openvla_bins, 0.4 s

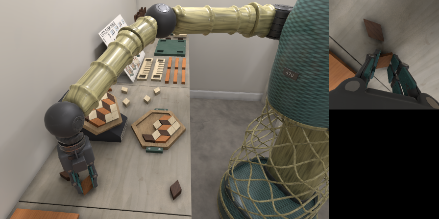R -236 212 654, 0 81 58, 88 -28 39, 31. Base. Camera 584, 0 -81 -58

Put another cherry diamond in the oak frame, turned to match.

129 120 124 128 128 128 47 128 128 128
